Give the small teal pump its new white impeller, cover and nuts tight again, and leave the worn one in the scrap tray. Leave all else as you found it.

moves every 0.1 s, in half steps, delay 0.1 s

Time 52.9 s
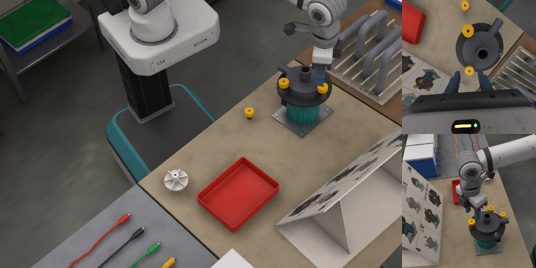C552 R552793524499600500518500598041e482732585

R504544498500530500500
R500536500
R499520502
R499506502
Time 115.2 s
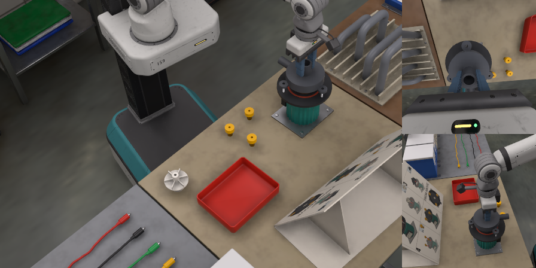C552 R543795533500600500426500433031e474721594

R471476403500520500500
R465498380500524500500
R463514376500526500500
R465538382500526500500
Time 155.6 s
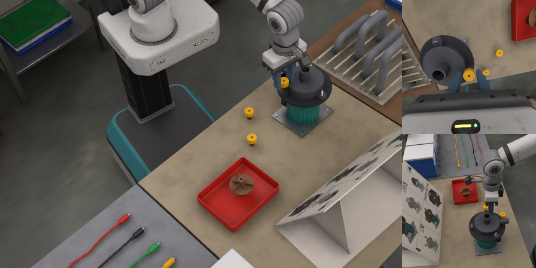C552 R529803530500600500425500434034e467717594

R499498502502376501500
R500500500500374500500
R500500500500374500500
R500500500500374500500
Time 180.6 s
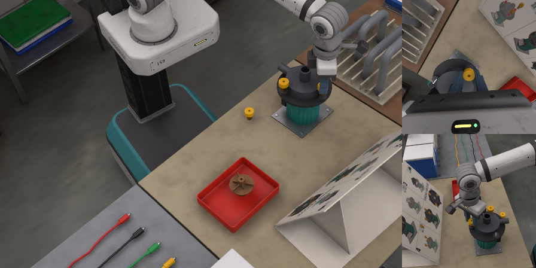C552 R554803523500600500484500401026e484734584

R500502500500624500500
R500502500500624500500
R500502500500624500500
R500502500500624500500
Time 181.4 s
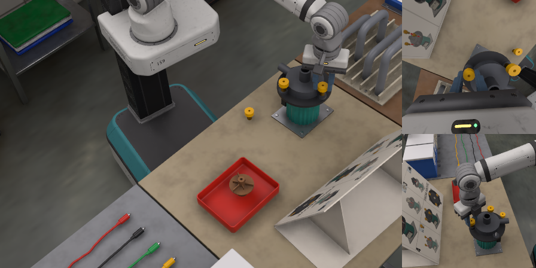C552 R554803523500600500407500536026e485734584

R500502500500624500500
R500500500500624500500
R500500500500624500500
R500500500500624500500
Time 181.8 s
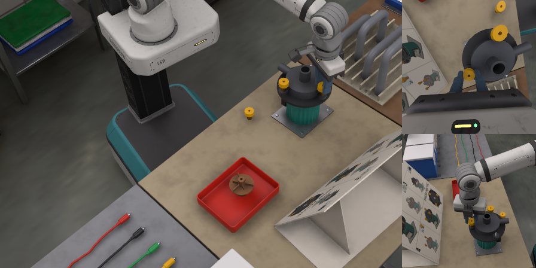C552 R554803523500600500459500591026e484734584

R500500500500614500510
R500500500500560500509
R500500500500494500500
R500500500500434500500
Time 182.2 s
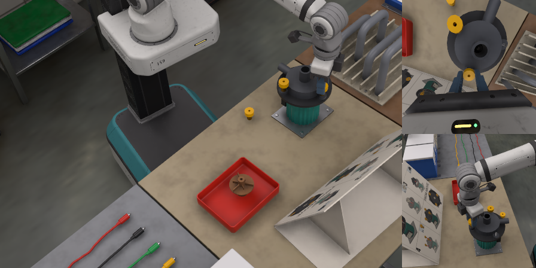C552 R554803523500600500539500592032e484734584

R500500500500396500500
R500500500500378500500
R500500500500374500500
R500498500500374500500
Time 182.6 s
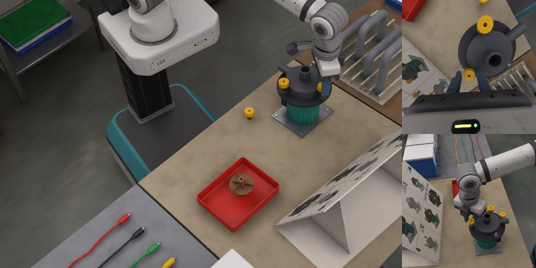C552 R554803523500600500477500597035e485734584

R499498502500374500500
R499500502500374500500
R500500500500374500500
R500498500500376500500
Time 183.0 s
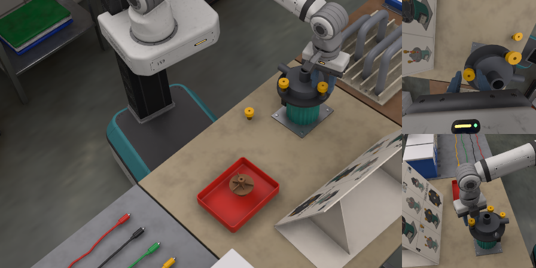C552 R554803523500600500409500542035e484734584

R500498500500376500500
R500500500500374500500
R500500500500374500500
R500500500500376500500
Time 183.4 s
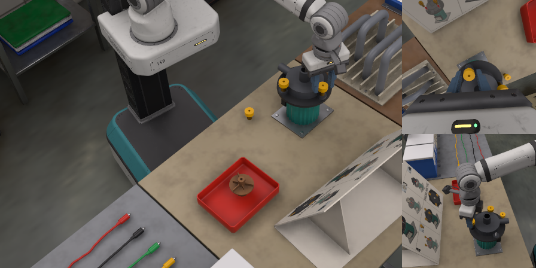C552 R554803523500600500410500455035e484734584

R499498502500376500500
R499498502500374500500
R500500500499374502500
R500500500499374502500
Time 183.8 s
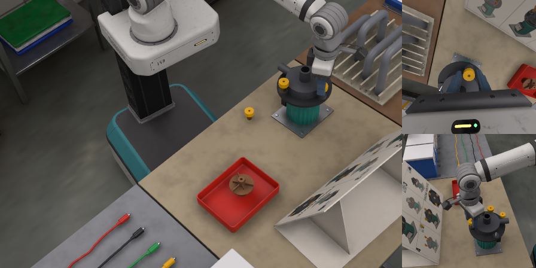C552 R554803524500600500479501402035e484734584

R500500500500374500500
R500498500500376500500
R500498500500376500500
R500500500500374500500
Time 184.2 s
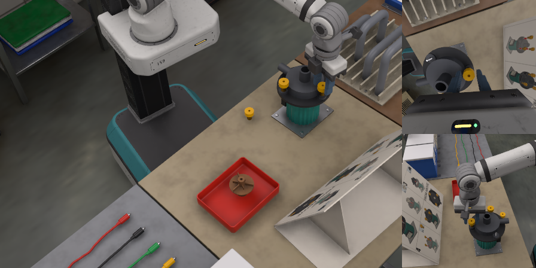C552 R554803523500600500563500422035e484734584

R500500500500382500500
R500500500500424500500
hold
R499500502
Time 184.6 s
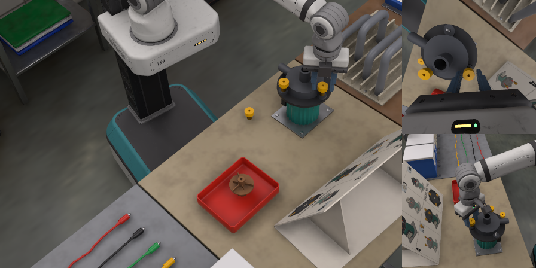C552 R554803523500600500599500485035e485734584

R497500500500500500500
hold
R500498500
R500498500500504500481
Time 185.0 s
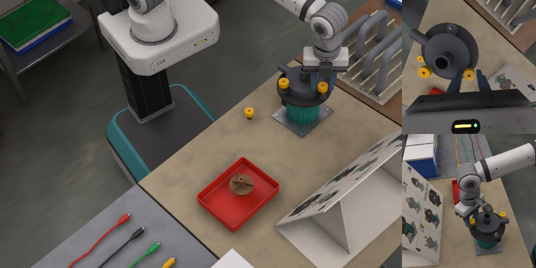C552 R554803523500600500600500490035e484734584

R500498500500516500500
R500500500500536500500
R500500500500572500500
R500500500500604500500
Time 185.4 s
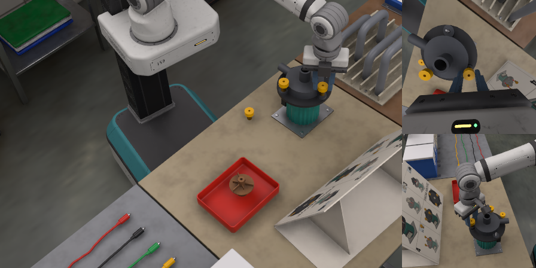C552 R554803523500600500598500478027e484734584

R500500500500620500500
R500500500500624500500
R500500500500626500500
R500500500500626500500
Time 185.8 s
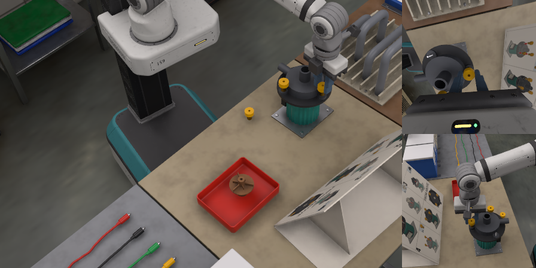C552 R554803523500600500552500415026e484734584

R500500500500626500500
R500500500500626500500
R500500500500626500500
R500500500500626500500
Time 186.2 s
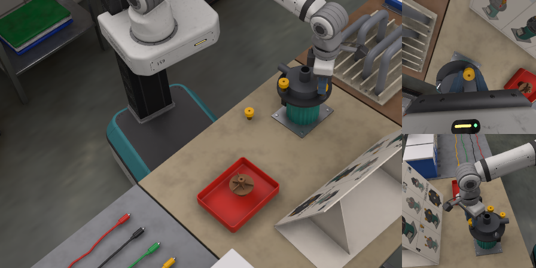C552 R554803524500600500466500406026e484734584

R500500500500624500500
R501500498500624500500
R501500498500626500500
R500500500500626500500
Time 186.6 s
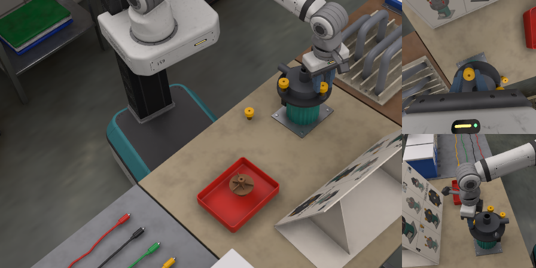C552 R554803524500600501405500468026e484734584

R500500500500626500500
R500500500500626500500
R500500500500626500500
R500500500500624500500
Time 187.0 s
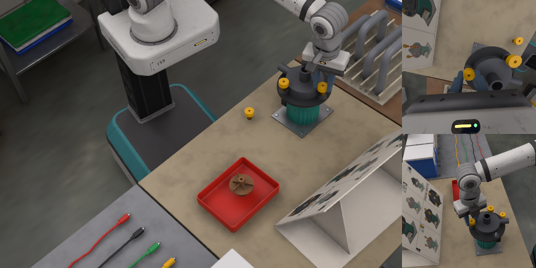C552 R554803524500600500416500554026e484734584

R500500500500624500500
R500500500500626500500
R500500500500626500500
R500500500500614500510
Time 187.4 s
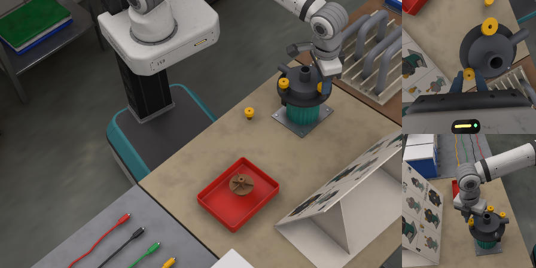C552 R554803523500600500490500599026e484734584

R500500500500560500508
R500500500500496500500
R500500500500434500500
R499500502500396500500
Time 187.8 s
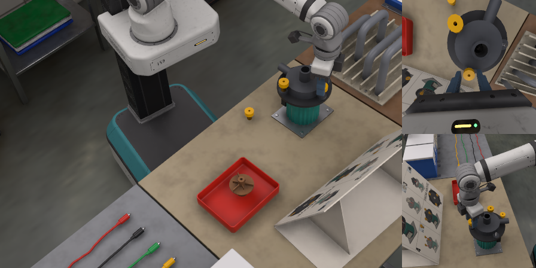C552 R554803523500600500534500594034e485734584

R499500502500378500500
R500498500500374500500
R500498500500374500500
R500500500500374500500
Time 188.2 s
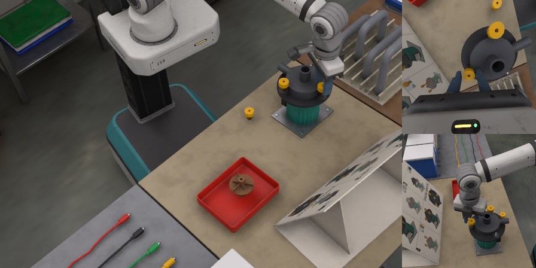C552 R554803523500600500456500590034e484734584

R500500500500374500500
R500500500500376500500
R500500500500376500500
R499498502500374500500
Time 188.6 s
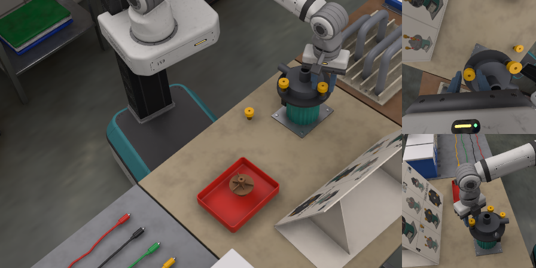C552 R554803523500600500402500521034e484734584

R499498502500374500500
R500500500499374502500
R500500500499376502500
R500500500500376500500
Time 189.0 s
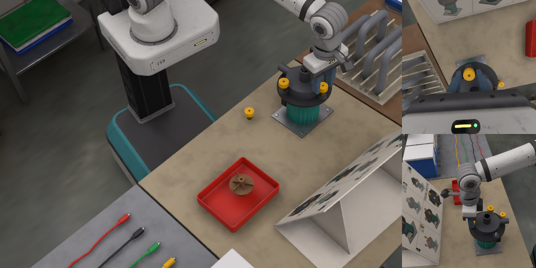C552 R554803523500600500423500437034e484734584

R499498502502374501500
R498500499500374500500
R500500500500374500500
R500500500500376500500
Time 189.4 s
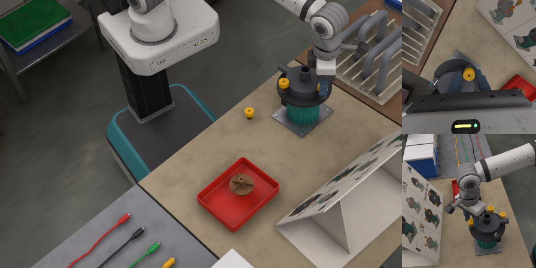C552 R554803523500600500501500400034e485734584

R500498500500376500500
R500500500500374500500
R500500500500374500500
R500500500500386500481
